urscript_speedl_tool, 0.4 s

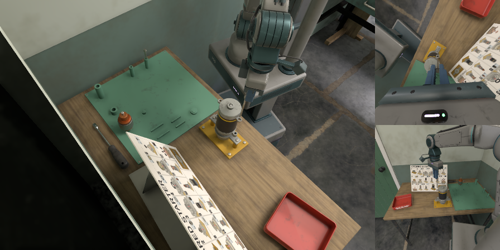R 181 615 470, 0 100 0, -27 0 -96, 9. Camera 910, 1 86 52, 100 -1 0

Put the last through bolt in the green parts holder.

speedl(in_tool([-0.105, -0.076, -0.080, -0.01, 0.00, 0.10]), a=5)
rq_move(255)
